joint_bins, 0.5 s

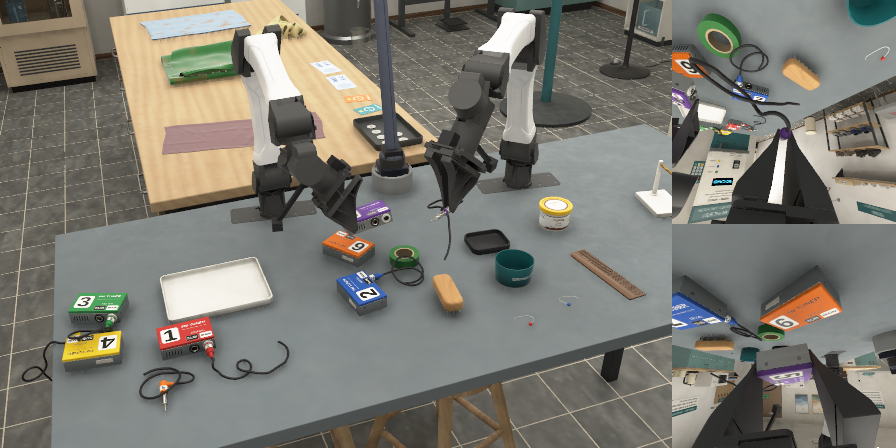R joints 10 -11 127 52 44 -85, 298 -163 89, 1 73 -68, -98 -11 -14, 60. L joints 37 14 84 41 81 -20, 420 12 173, 42 -51 -75, 84 53 11, 12. Camera 1529 -363 831, -85 12 -51, 17 99 -4

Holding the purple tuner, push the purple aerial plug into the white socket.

176 138 116 146 115 97 169 122 104 152 149 90 58 5
